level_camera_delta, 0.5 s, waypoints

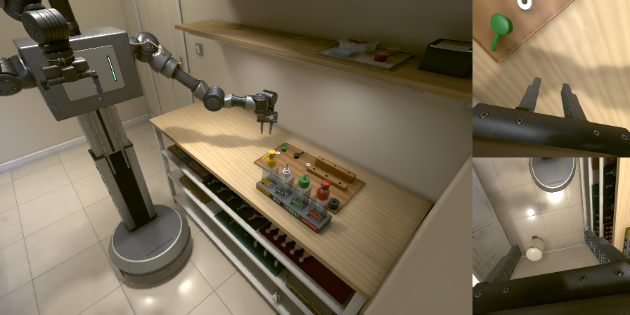R -481 309 686, 0 100 0, 75 0 66, 110. L 156 739 1195, -1 100 1, -99 -1 11, 36. Base. Camera 819, -1 61 79, 100 2 0

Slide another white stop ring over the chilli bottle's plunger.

R500500500 L500500500500500500500 B535500500
